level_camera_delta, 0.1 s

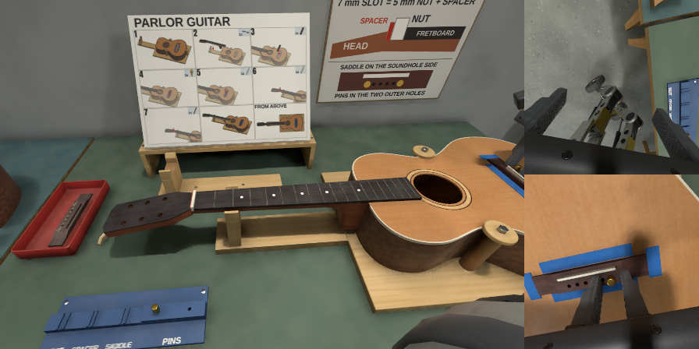R 524 324 401, -6 100 -1, -9 0 100, 24. L -399 249 -50, 1 100 0, 34 -1 94, 110. Base. Head -30 41. Camera 1282, 0 66 75, 100 0 0

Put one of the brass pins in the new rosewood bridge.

R500500500500500500500 L500500500 B500500500
